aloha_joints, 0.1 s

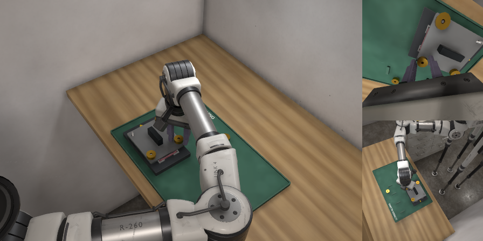R joints 23 90 -88 105 -89 92 -145, 666 248 52, 0 0 -100, -74 67 0, 32. Torso joints 630. Base. Camera 399 -345 819, 29 62 -73, 91 -41 1
[0.394, 1.572, -1.533, 1.838, -1.557, 1.604, -2.533, 0.29, 0.630, 0.000, 0.000, 0.000]

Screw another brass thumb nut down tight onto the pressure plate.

[0.394, 1.572, -1.533, 1.838, -1.557, 1.605, -2.533, 0.17, 0.630, 0.000, 0.000, 0.000]
